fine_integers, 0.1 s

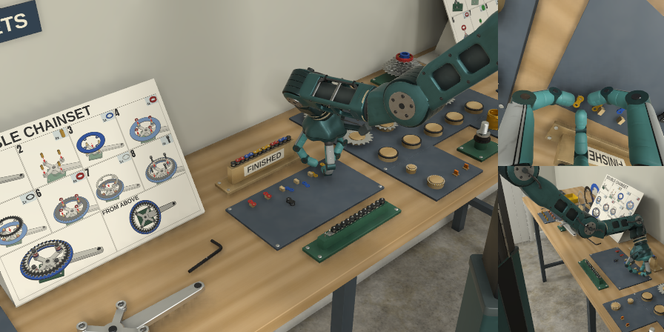R 422 327 5, 0 0 -100, -70 71 0, 23, tips 0 -20 136, 17 10 137, -17 10 137. Base. Camera -808 364 843, 82 9 -56, 9 -100 -3
42230,32739,465,-11888,29062,-22,2277,0,-1957,13623,1719,993,13691,-1701,982,13656,0,0,0

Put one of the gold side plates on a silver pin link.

42230,32741,475,-11887,29063,-23,1280,0,-1459,13623,1221,694,13591,-1302,683,13656,-33,0,-5
